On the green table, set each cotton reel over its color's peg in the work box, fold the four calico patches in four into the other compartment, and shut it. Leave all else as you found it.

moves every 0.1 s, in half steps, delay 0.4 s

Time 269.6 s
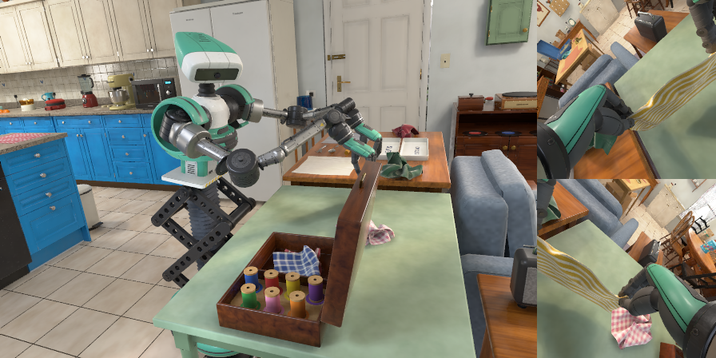C519 R571605549500600500595500470000t515537625i522548625m504548625r488547622l472549609e473582525 L588604595499600500413499548000t515463625i522450626m504451626r488453622l473451609e526573680

R491506504 L491506504500502498500
R479516507500500498500 L479516508499502496500e493504524
R466528511497500497500 L466526513499500496500
R460532515497500495500e467526478 L460530515499500494500
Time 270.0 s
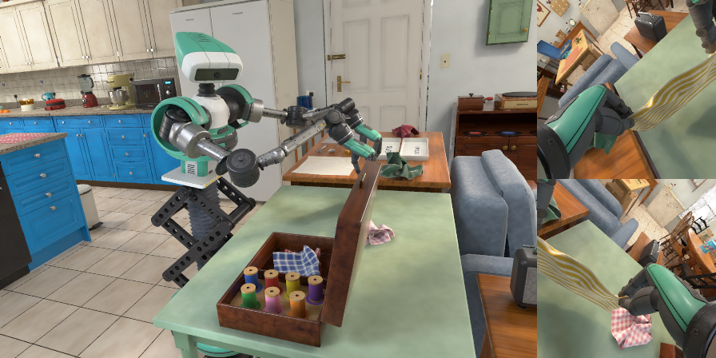C519 R571605549500600500595500470000t515537625i522548625m504548625r488547622l472549609e473582525 L588604595499600500413499548000t515463625i522450626m504451626r488453622l473451609e526573680

R457536517499500494500e464526477 L456536515497500495500
R456536515499500494500 L456536515497500495500
R456536515497500495500 L457536517499500494500
R456536515497500495500 L457536517499500494500
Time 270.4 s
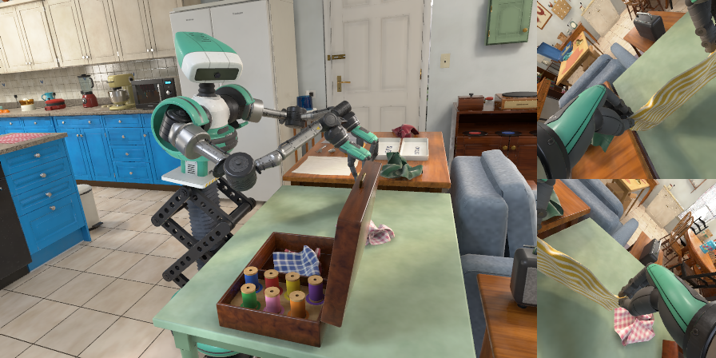C519 R567608551501600499595499470000t515537625i522548625m504548625r488547622l472549609e469585523 L585607597501600500413501549000t515463625i522450626m504452626r488453622l473451609e525574685

R456536515497500495500 L457536517499500494500
R456534515499500494500 L457536517497500497500
R456534515499500496500 L455534518497500497500
R455532518499500496500 L453532518499500496500
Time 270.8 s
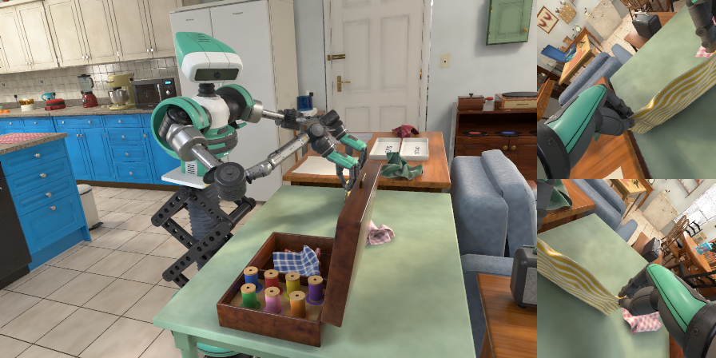C519 R558616554506600497595494470000t515537625i522548625m504548625r488547622l472549609e462591519 L576615600506600498413506549000t515463625i522450626m504452626r488453622l473451609e520578693

R453528518497500497500 L451528519499500496500
R451526519497500497500 L451526519499500496500e480498531
R449522519499500496500 L449522521499500496500
R449520519 L449518521
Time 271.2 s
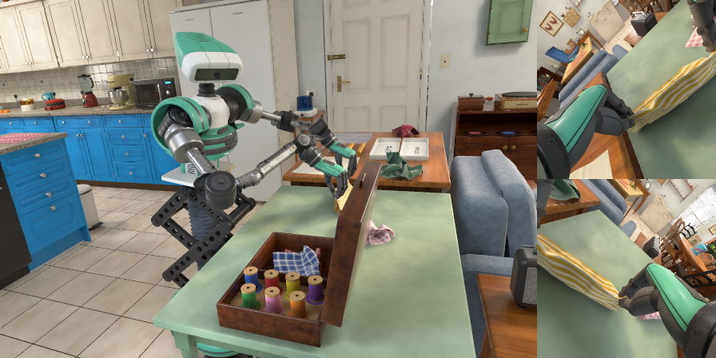C519 R549623557510599496595490470000t515537625i522548625m504548625r488547622l472549609e454596517 L567622604509599496413510549000t515463625i522450626m504452626r488453622l473451609e516580700

R447518521498500498500 L447518521500500498500
R447514521498500498500e474506493 L449514519
R447512521e476506491 L447514521500500498500
R449514521500500500500e474508495 L447512521
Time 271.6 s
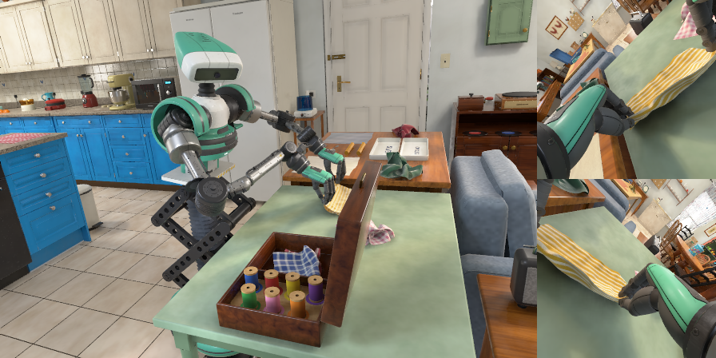C519 R538628561513599495594486470000t515537625i522548625m504548625r488547622l472549609e446600515 L556628608513599495414514548000t515463625i522450626m504452626r488453622l473451609e511581706

R453512518500500498500e475508497 L451512519
R457510517 L459508517500500498500
R466508513 L466510513
R476506511 L475506509
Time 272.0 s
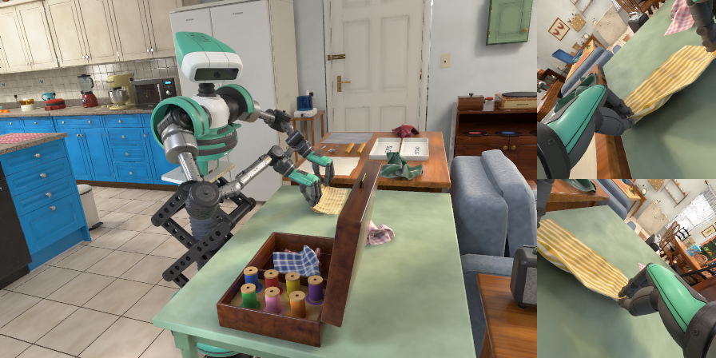C519 R527632566514599494594485470000t515537625i522548625m504548625r488547622l472549609e440602513 L545631612514599494414515548000t515463625i522450626m504452626r488453622l473451609e506580712

R489502504 L487502505
R496502501
hold
hold
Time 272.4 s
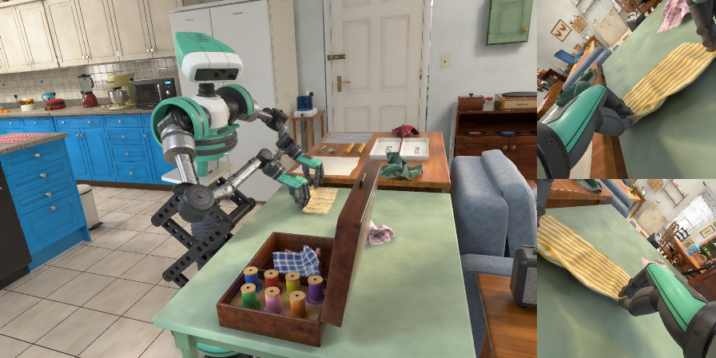C519 R518634569515599494594484470000t515537625i522548625m504548625r488547622l472549609e435603513 L536633615515599494414516548000t515463625i522450626m504452626r488453622l473451609e503580716

hold
Rt501511497i499495498m500499499r500502500l500501501 L500500500t501488496i499506498m500503498r500498500l499499500
Rt501503499i499505501m500507500r499508500l499507501 Lt500497498i499497500m500494499r500492500l499494500
Rt501494500i500515501m500512500r499517500l500516501 Lt500507499i499491499m500487500r499480502l499485501
Rt501490499i499514500m500516500r500514500l500517500 Lt500511500i500484500m500486500r500486500l500484500
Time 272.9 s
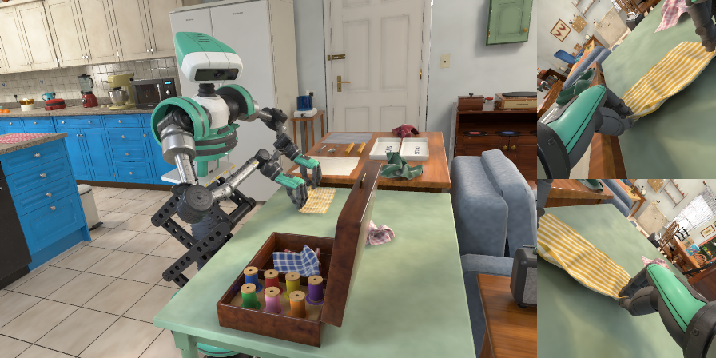C519 R517634570515599494594484470000t515537625i522548625m504548625r488547622l472549609e434604513 L534634616515599494414516548000t515463625i522450626m504452626r488453622l473451609e502580717

Rt500490500i500512499m500513500r501509499l501509499 Lt500511500i500485499m500487499r501492499l500490500
Ri500508499m500507500r501506500l501506499 Lt500505500m500493499r501495499l501493499
Ri500505500 Li500497500r500496500
hold
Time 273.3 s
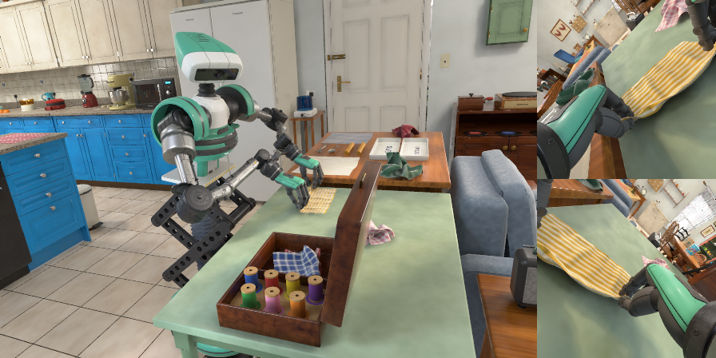C519 R517634570515599494594484470007t515534624i521556626m504557625r487559622l471561610e434604513 L535634616515599494414516548006t515465624i521446626m504443626r487439623l471440610e502580717

hold
hold
hold
hold
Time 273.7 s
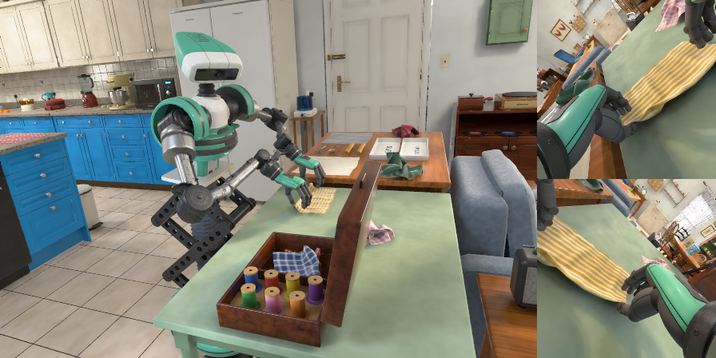C519 R517634570515599494594484470025t515527624i521567625m504567625r488567622l472570609e434604513 L535634616515599494414516548025t515473624i521433625m504433625r488433622l473431609e502580717

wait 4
R495500503501500506500 L495500503503500505500
R487500505505500513500 L489500504505500515500
R481500508509500523500 L483500506509500523500
R477498509512500528500 L477500509512500528500
R477492509512500530500 L475496509512500530500
R477484509512498528500 L475488509511502530500
R483472508509494523500 L481476506510502527500
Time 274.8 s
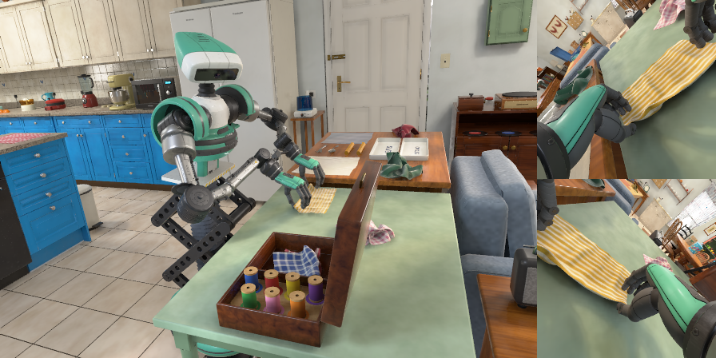C519 R515635570511599495595488470025t515526624i521567625m504567625r488567622l472570609e435604513 L533634617510599496413511548025t515473624i521433625m504433625r488433622l473430609e503579716

R489464504508492517500e522486497 L487466505509504523500
R492464502507494513500 L490462502506504517500
R494468501504496511500 L494466501503504514500
R497474503504496509500 L496474501502502510500e509486496
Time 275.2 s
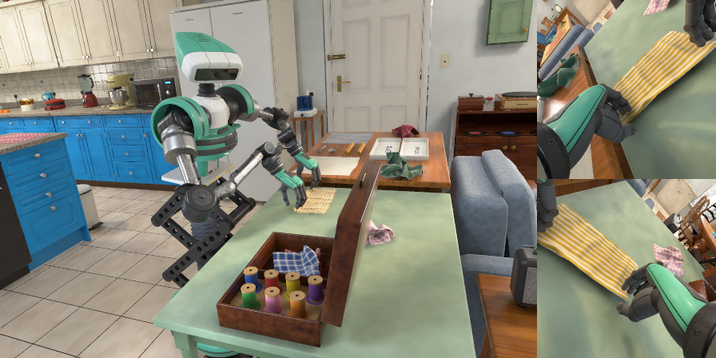C519 R510633572490599504595510471025t515526624i521567625m504567625r488567622l472570609e437604515 L528633619490599504414489549025t515473624i521433625m504433625r488433622l473430609e505578715

R498480502503496505500 L498480502504500507500
R498490500501498504500 L498490502503500503500
L498496500
R500500500500500500500
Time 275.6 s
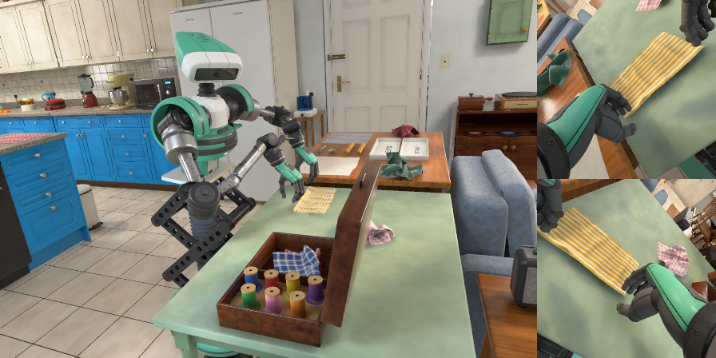C519 R508626573480598508595521475025t515526624i521567625m504567625r488567622l472570609e441602514 L525626620477597509417475550025t515473624i521433625m504433625r488433622l473430609e507576714

hold
R500498500500498500500t500498500i500502500m500503500r500503500l500502500 L502498500t500503500i500497500m500497500r500497500l500498500
R504494499502492498500t500492500i500508500m500508500r500508500l500508500 L506490501498502500500t500508500i500492500m500492500r500492500l500492500
R510488500501484496500t500489500i500511500m500511500r500511500l500510500 L513480501498506498500t500511500i500489500m500489500r500489500l500490500
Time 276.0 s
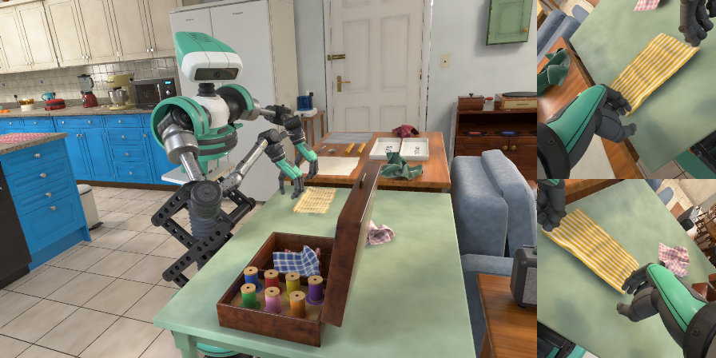C519 R507624573476597508594525477025t515526624i521567625m504567625r488567622l472570609e443601515 L524624620474596511418472550025t515473624i521433625m504433625r488433622l473430609e508574713

R515482501503474493500l500508500 L519470504497510497500l500492500
R517478503505468493500 L524464505495512497500
R517478503504466491500 L526458505496512499500
R519478502504464491500 L526458505496512499500
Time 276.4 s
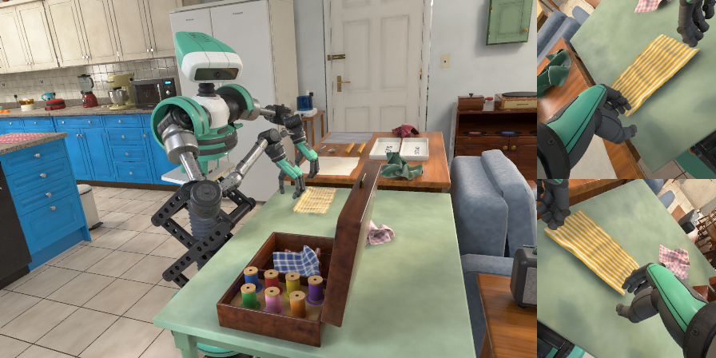C519 R508623573477597508595524481035t515522624i521572625m504572625r488573622l472575609e443601514 L525622620474596510419472551036t515478624i521428625m504428625r488427622l473425609e508574713

R519478502504464491500 L526460505495510497500
R519480502505464493500 L528460504495510497500
R521484504503464493500 L528460506495512497500
R522488506503464493500 L532462506495512495500
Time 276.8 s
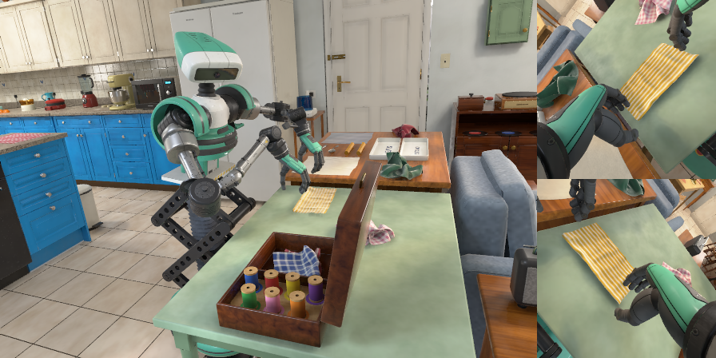C519 R512619574481598505598518504048t515515624i521578625m504578625r488579622l472581609e443599512 L530614621476597510423475559048t515484624i521422625m504422625r488421622l473420609e508570715

R522490508503464493500 L534466505497510495500
R522490510503464493500 L536468505496508493500
R523494512503464493500 L536472505496508493500
R523498512501464494500 L540472504496506493500
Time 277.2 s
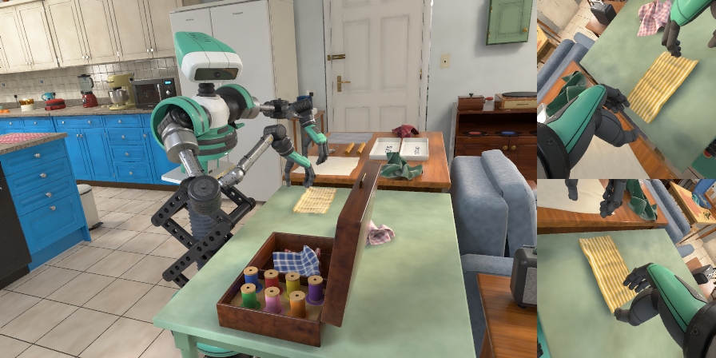C519 R516615574485599503594513531048t515515624i521578625m504578625r488579622l472581609e444596510 L536606622480598508427479566048t515484624i521422625m504422625r488421622l473419609e508567716

R524500509501464494500 L540474504496506493500
R525500511501464494500 L540476504494506491500
R525498511501464494500 L542476503494506491500
R525498511501464494500 L542476505496506491500
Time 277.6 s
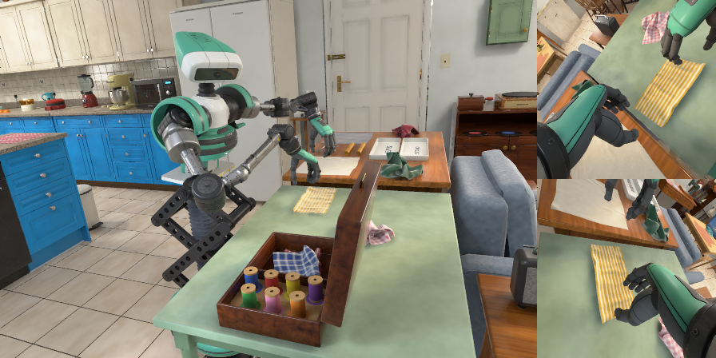C519 R521614576489599502584508554048t515515624i521578625m504578625r488579622l472581609e447595511 L544600623485599507431485571048t515484624i521422625m504422625r488421622l473419609e508566717

R523500512501464494500 L540478506496506493500
R523500512501464494500 L540478504496506493500
R523500512501468494500 L538478504496506493500
R521498510501470494500 L533480503496504493500
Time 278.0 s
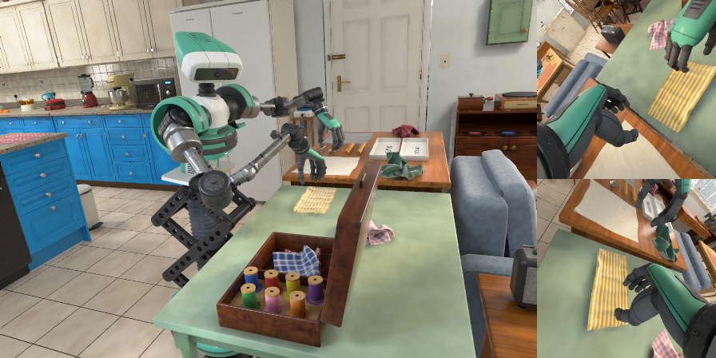C519 R527613579494600500567504575048t515515624i521578625m504578625r488579622l472581609e452594513 L553595624491600504433491574048t515484624i521422625m504422625r488421622l473419609e509565716

R514500507499476496500 L525484503496504493500
R509498504500484498500 L517488503
R505498503 L509494502
R502500502500498500500
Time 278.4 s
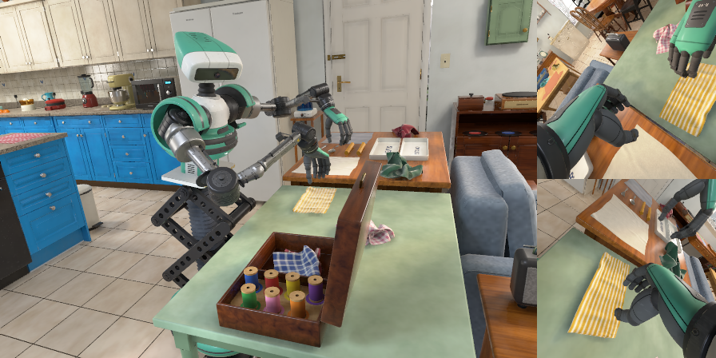C519 R532614581498600499546501589048t515515624i521578625m504578625r488579622l472581609e457592516 L562590625496600502436496577048t515484624i521422625m504422625r488421622l473419609e510565715

R500500500
hold
hold
hold
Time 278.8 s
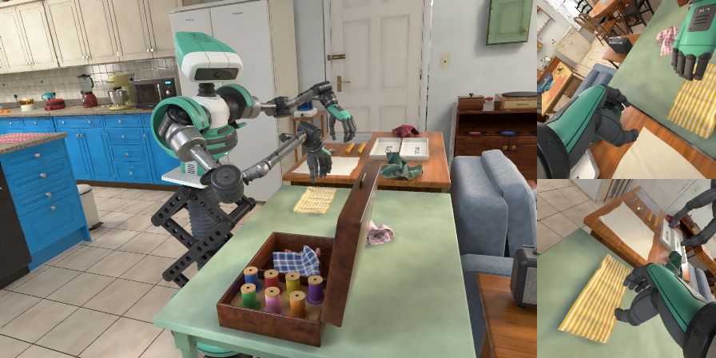C519 R534613582500600499537501593048t515515624i521578625m504578625r488579622l472581609e460591518 L565589625499600500437499578048t515484624i521422625m504422625r488421622l473419609e510565714

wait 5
R502510508
R502524518502498500500
R504538530502496500500
R505544536502496498500
R505550536502496498500
R504554530
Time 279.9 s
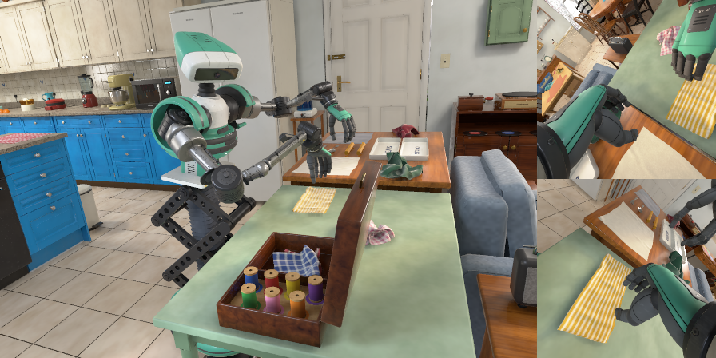C519 R534614582500600499537501593048t515515624i521578625m504578625r488579622l472581609e460592519 L565589625499600501437499578048t515484624i521422625m504422625r488421622l473419609e510565714

R502552520
R500548508
R500540502
R500528500
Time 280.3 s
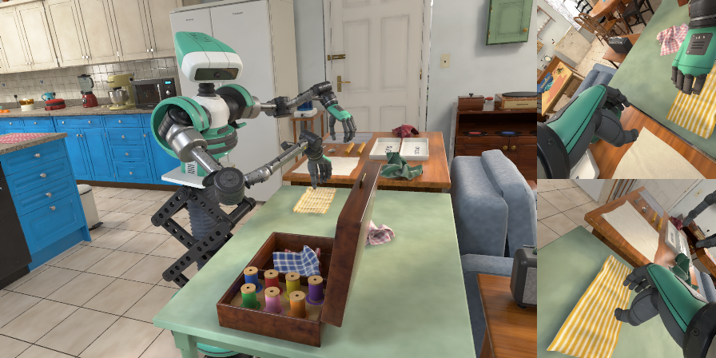C519 R535623589501600500534500594048t515515624i521578625m504578625r488579622l472581609e461595523 L565589625499600501437499578048t515484624i521422625m504422625r488421622l473419609e510565714

R498516500500498500500
hold
hold
R500498500
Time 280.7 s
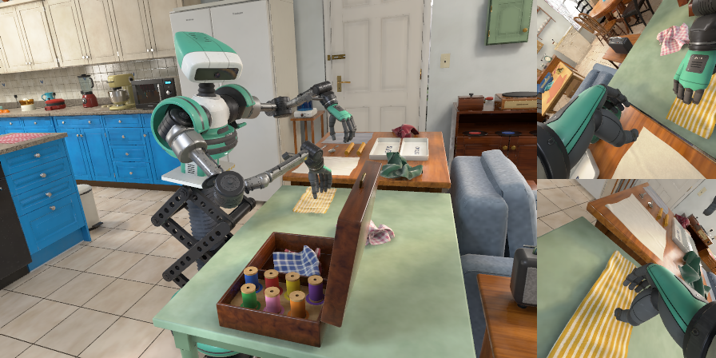C519 R535633592501600500534499594048t515515624i521578625m504578625r488579622l472581609e460599525 L565589625499600501437499578048t515484624i521422625m504422625r488421622l473419609e510565714

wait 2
R500500500
R500504500
R500506500
R500506500
R500506500
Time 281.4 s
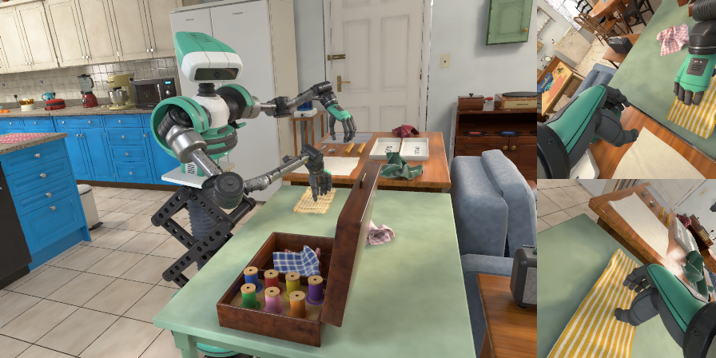C519 R535636592501600500533499594048t515515624i521578625m504578625r488579622l472581609e459599526 L565589625499600501437499578048t515484624i521422625m504422625r488421622l473419609e510565714

R500506500
R500506500
R500508500
hold
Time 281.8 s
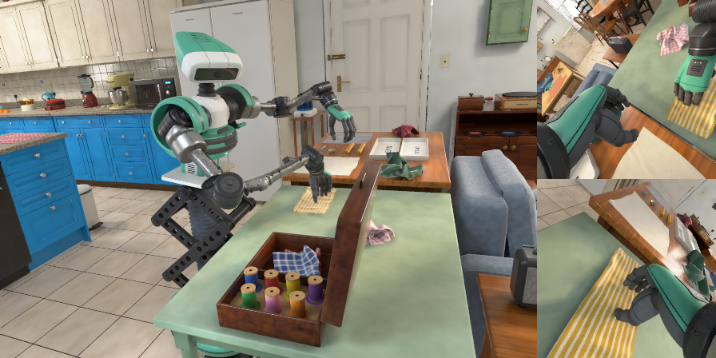C519 R535637592501600500533499594048t515515624i521578625m504578625r488579622l472581609e459600526 L565589625499600501437499578048t515484624i521422625m504422625r488421622l473419609e510565714

hold
hold
hold
R498506498t500501500
